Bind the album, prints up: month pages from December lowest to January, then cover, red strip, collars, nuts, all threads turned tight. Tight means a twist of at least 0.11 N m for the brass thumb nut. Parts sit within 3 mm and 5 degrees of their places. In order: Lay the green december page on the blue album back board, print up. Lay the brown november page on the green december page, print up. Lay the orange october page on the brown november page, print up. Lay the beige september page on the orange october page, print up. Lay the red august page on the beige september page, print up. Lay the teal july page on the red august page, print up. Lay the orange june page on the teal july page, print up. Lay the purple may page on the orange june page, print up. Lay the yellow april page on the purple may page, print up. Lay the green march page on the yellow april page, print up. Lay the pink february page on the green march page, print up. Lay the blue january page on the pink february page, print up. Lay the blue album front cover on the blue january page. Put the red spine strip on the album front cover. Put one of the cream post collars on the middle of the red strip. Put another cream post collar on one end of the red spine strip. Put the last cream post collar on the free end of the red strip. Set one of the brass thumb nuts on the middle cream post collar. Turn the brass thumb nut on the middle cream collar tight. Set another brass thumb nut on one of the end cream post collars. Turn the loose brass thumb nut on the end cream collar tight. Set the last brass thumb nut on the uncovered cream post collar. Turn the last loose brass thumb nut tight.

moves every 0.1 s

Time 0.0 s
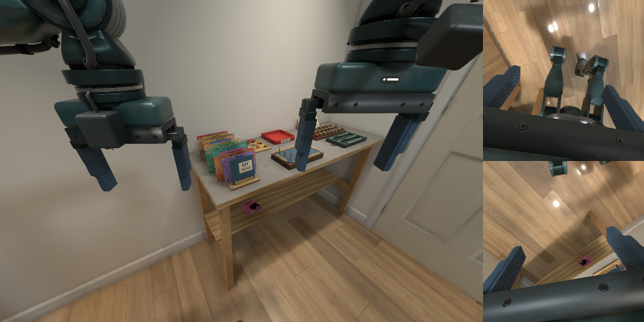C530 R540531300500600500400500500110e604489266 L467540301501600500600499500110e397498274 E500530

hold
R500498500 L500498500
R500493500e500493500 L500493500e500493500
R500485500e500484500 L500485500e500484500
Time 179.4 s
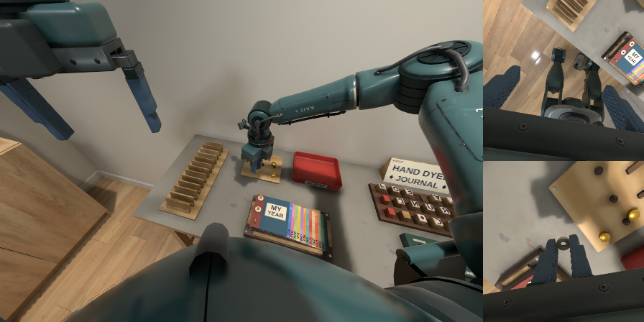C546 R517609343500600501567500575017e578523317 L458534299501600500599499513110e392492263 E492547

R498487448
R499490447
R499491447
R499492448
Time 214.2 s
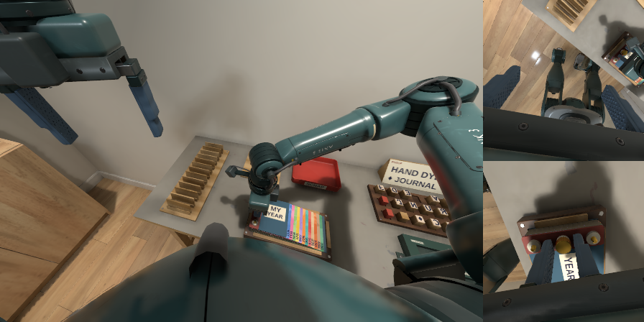C546 R516615309500600500511500599027e586535316 L458536299501600500599499513110e391492263 E492547

R500500499500442500500e498494500
R500500500500442500500
R500499500500441500500e498493500
R500499500500445500473
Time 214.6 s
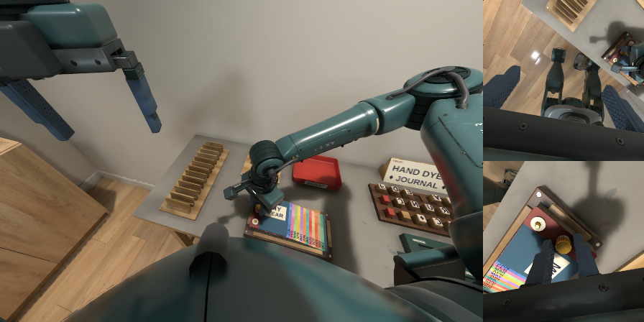C546 R516614309500600500431500573027e585531316 L458534299501600500599499513110e392492263 E492547

R500501500500466500500
R500501500499488500500
hold
R500500500500504500500
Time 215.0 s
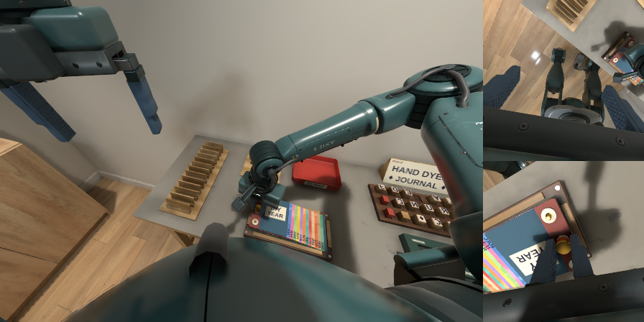C546 R516614309500600500413500548019e585530316 L458534299501600500599499513110e392492263 E492547

R500500500500524500500
R500500500500545500500e500502500
R500500500500555500500
R500500500500557500500
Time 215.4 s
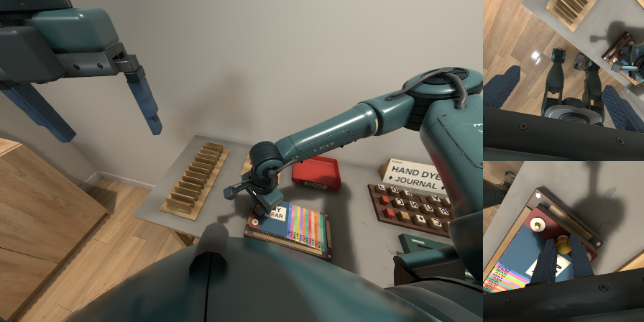C546 R516614309500600500451500587019e585532316 L458535299501600500599499513110e392492263 E492547

R500500500500558500500
R500500500500558500500e501503500
R500500500500558500500
R500500500500557500500
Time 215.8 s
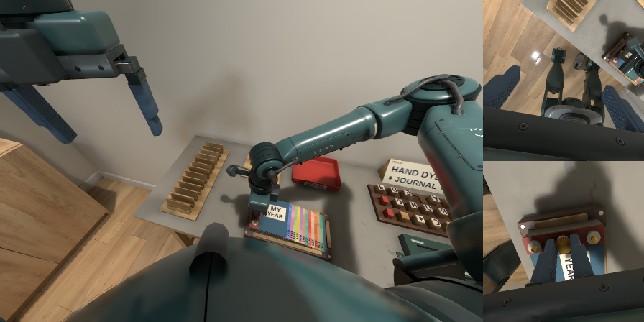C546 R516615309500600500534500594019e586535316 L458535299501600500599499513110e392492263 E492547

R500500500499557500500
R500500500499557500500e501506499
R500500500500558500500
R500500499500558500500
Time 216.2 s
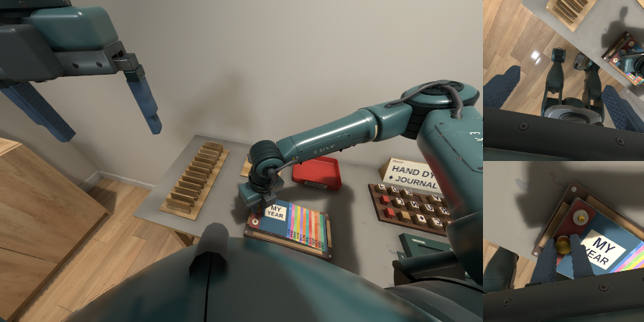C546 R516614309500600500593500536019e587536315 L458534299501600500599499513110e392492263 E492547

R500500499500559500500e500503500
R499500500500555500500
R499500501500534500500
hold
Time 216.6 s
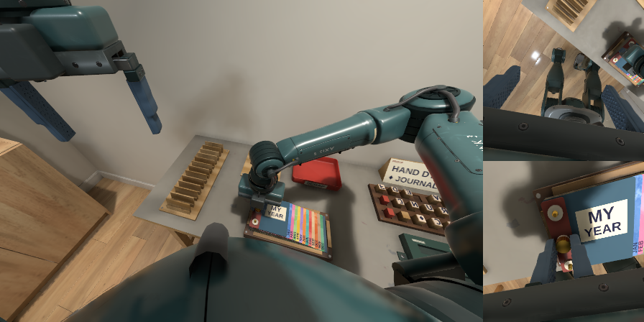C546 R516614309500600500594500466019e587538315 L458534299501600500599499513110e392492263 E492547

hold
hold
R499500500500522500500
R499500500500542500500
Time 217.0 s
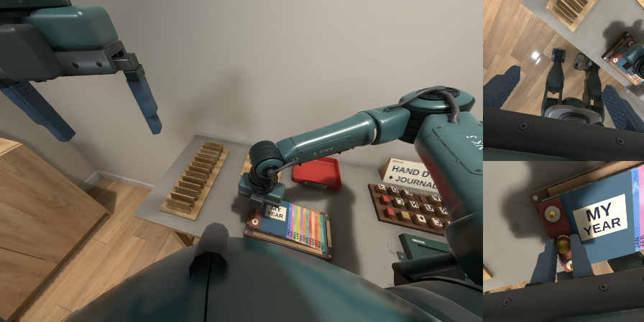C546 R516614309500600500589500454019e587539315 L458534299501600500599499513110e392492263 E492547

R499500500500546500500
R500500500500542500500
R500500501500533500500e502503499
R500500500500524500500
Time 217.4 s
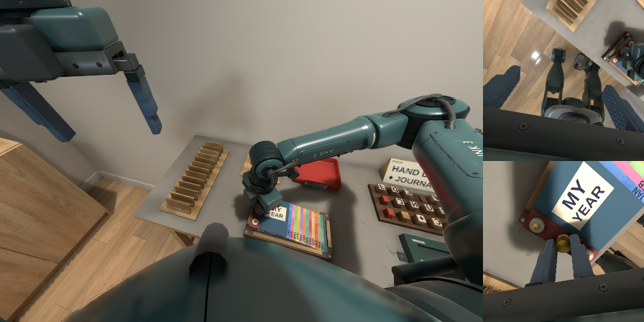C546 R516615309500600500547500412019e588542315 L458535299501600500599499513110e392492263 E492547

R500500500500518500500
R500500500500513500500
R500500500500507500500
hold
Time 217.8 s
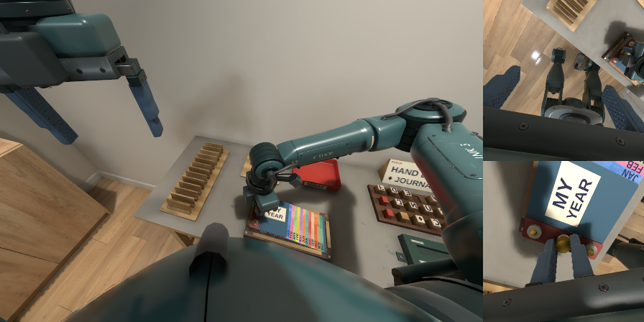C546 R516615309500600500529500404019e589544315 L458536299501600500599499513110e391492263 E492547

hold
R500500500500500500510
hold
hold
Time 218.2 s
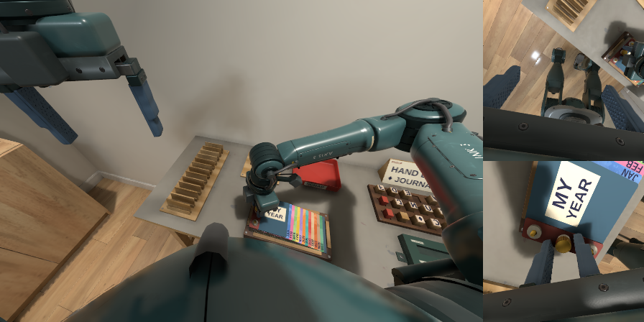C546 R516615309500600500528500404029e589544315 L458536299501600500599499513110e391492263 E492547

hold
hold
R500496500
R500491502500499500500
R500486509500493500500
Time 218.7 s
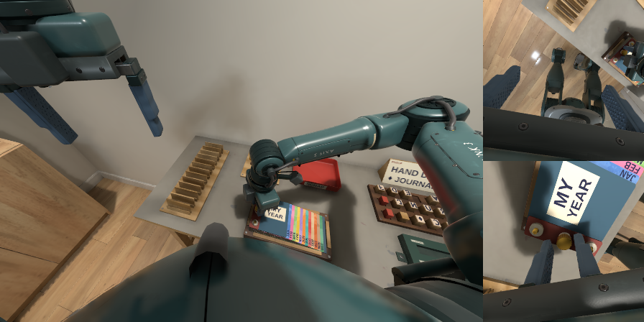C546 R516613310500600500530500405029e589543315 L458536299501600500599499513110e391492263 E492547

R499485520500484500500
R499491534500472500500e499489501
R499497546500461500500e497491502
R499501553500455500500
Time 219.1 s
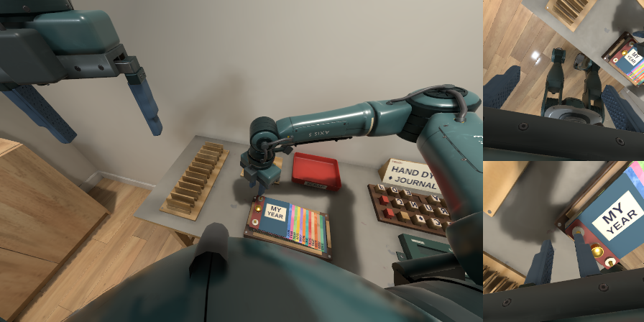C546 R516609326500600500570500428029e588538315 L458535299501600500599499513110e392492263 E492547

R499503555501452500500
R499504554501452500500
R499504553501452500500
R499505553500453500500
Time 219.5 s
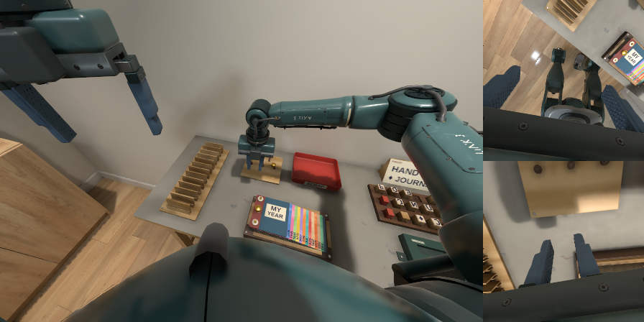C546 R516610350500600500600500491029e582539317 L458535299501600500599499513110e392492263 E492547

R498505553501455500500
R498509553501457500500
R499514552501461500500
R499518542501470500500
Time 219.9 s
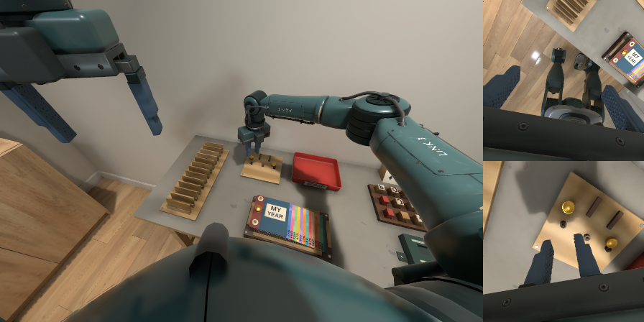C546 R516615372500600499587501549029e569543320 L458535299501600500599499513110e392492263 E492547

R499519531501479500500
R499515518501487500500
R499510508
hold
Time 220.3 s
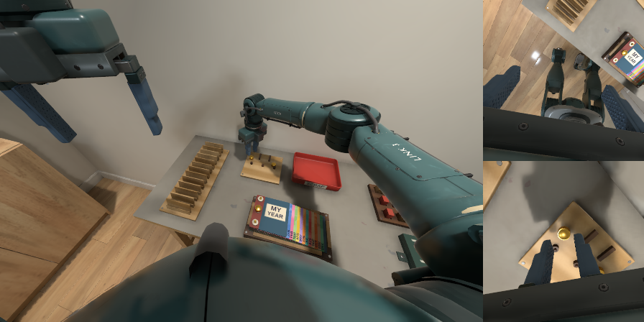C546 R515620378500600500579501562029e559548320 L458535299501600500599499513110e392492263 E492547

R500502500
R500501500
hold
hold
R500503500
